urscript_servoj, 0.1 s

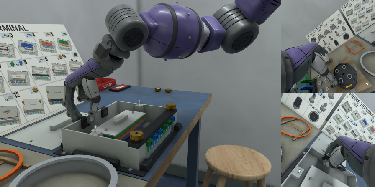R joints 50 19 -60 92 7 -75 59, 497 -21 55, 2 -1 -100, 100 1 2, 21, tips 15 29 124, 24 65 125, 6 65 125, -10 41 65. L joints 64 91 -57 125 62 -55 43, 412 353 255, 0 0 -100, -100 0 0, 96, tips 15 12 123, 21 -106 124, 4 -106 125, -13 -107 122. Torso joints 510. Base. Camera 156 400 245, 41 -88 -25, -91 -42 -1
servoj([0.8654, 0.3236, -1.0517, 1.6105, 0.1244, -1.3077, 1.0337]) # right
rq_move(199) # right
set_thumb([0.015, 0.029, 0.124]) # right
set_index([0.024, 0.065, 0.125]) # right
set_middle([0.006, 0.065, 0.125]) # right
set_ring([-0.010, 0.041, 0.065]) # right
servoj([1.1200, 1.5859, -0.9969, 2.1781, 1.0777, -0.9522, 0.7574]) # left
rq_move(0) # left
set_thumb([0.015, 0.012, 0.123]) # left
set_index([0.021, -0.106, 0.124]) # left
set_middle([0.004, -0.106, 0.125]) # left
set_ring([-0.013, -0.107, 0.122]) # left
set_torso([0.510])
set_base([0.000, 0.000, 0.0000])

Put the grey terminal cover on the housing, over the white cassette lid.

servoj([0.9048, 0.3238, -1.0238, 1.6197, 0.1660, -1.3435, 1.0020]) # right
rq_move(194) # right
set_thumb([0.015, 0.028, 0.124]) # right
set_middle([0.006, 0.066, 0.125]) # right
servoj([1.1200, 1.5846, -0.9969, 2.1770, 1.0776, -0.9528, 0.7569]) # left
